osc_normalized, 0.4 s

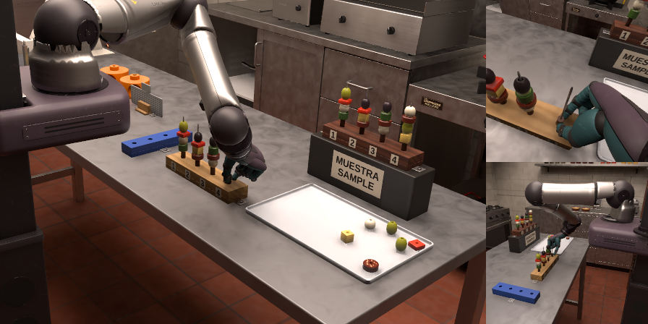R 410 -48 50, -8 44 -89, 99 11 -4, 3, tips 16 33 124, 17 57 126, 6 45 62, -10 43 56, -22 42 51. Base. Camera -319 -1090 657, 54 74 -41, 82 -57 5

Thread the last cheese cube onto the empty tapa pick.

[0.112, -0.426, 0.133, -0.032, -0.008, -0.027, 0.64, -0.004, -0.045, 0.000, -0.006, 0.073, -0.007, 0.000, -0.007, 0.039, 0.002, -0.015, 0.033, 0.000, -0.013, 0.029, 0.000, 0.000, 0.000]
